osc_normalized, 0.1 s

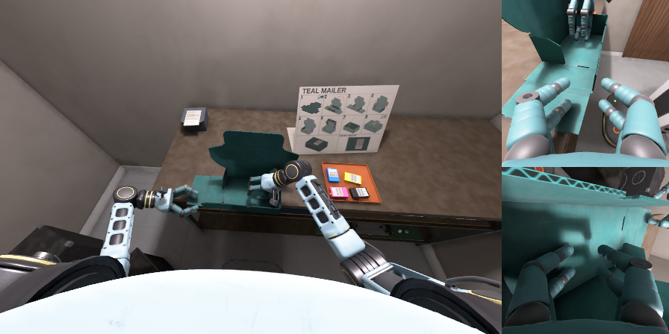R 417 6 830, 2 60 -80, 2 80 60, 33, tips 19 -24 131, 19 25 131, -19 26 132, -19 -24 131. L 354 240 836, 17 -90 -41, -98 -18 0, 42, tips 19 30 131, 19 -29 131, -19 -29 131, -19 29 131. Base. Head 4 56. Camera 119 6 1454, 56 3 -83, 6 -100 0

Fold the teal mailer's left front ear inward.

[0.000, 0.000, 0.000, 0.000, 0.000, 0.000, 0.04, 0.000, 0.000, 0.000, 0.000, 0.000, 0.000, 0.000, 0.000, 0.000, 0.000, 0.000, 0.000, -0.110, -0.058, 0.000, 0.005, -0.008, 0.097, 0.23, 0.000, 0.000, 0.000, 0.000, 0.000, 0.000, 0.000, 0.000, 0.000, 0.000, 0.000, 0.000, 0.000, 0.000, 0.000, 0.000, 0.000]
